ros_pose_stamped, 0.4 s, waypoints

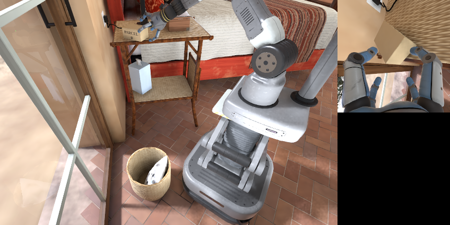R -72 -630 862, 14 -81 -57, 11 59 -80, 92, tips 0 -53 123, 53 0 123, 0 53 123, -52 0 123. Camera 660 28 1171, -60 -42 -68, -57 82 0
pose: {position: {x: -0.0716, y: -0.6304, z: 0.8616}, orientation: {x: 0.018, y: 0.886, z: -0.455, w: 0.090}}
gripper: {position: 0.0920}
thumb: {thumb_x: 0.0000, thumb_y: -0.0527, thumb_z: 0.1232}
index: {index_x: 0.0527, index_y: 0.0000, index_z: 0.1234}
middle: {middle_x: 0.0000, middle_y: 0.0527, middle_z: 0.1232}
ring: {ring_x: -0.0524, ring_y: 0.0000, ring_z: 0.1233}

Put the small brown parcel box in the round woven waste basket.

pose: {position: {x: -0.0932, y: -0.6531, z: 0.8697}, orientation: {x: -0.049, y: 0.887, z: -0.458, w: 0.033}}
gripper: {position: 0.0924}
thumb: {thumb_x: 0.0000, thumb_y: -0.0529, thumb_z: 0.1231}
index: {index_x: 0.0531, index_y: 0.0000, index_z: 0.1234}
middle: {middle_x: 0.0000, middle_y: 0.0530, middle_z: 0.1231}
ring: {ring_x: -0.0527, ring_y: 0.0000, ring_z: 0.1233}
